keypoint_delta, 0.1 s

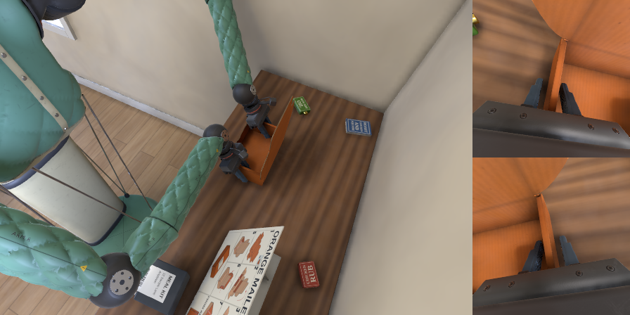R 68 914 497, 53 81 -24, -41 0 -91, 34. L 166 913 703, 54 80 -25, -42 0 -91, 34. Base. Camera 1801, 3 85 53, 100 -3 0

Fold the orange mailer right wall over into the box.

R499493500506496497506496497 L499492500504497495507497503 B500500500
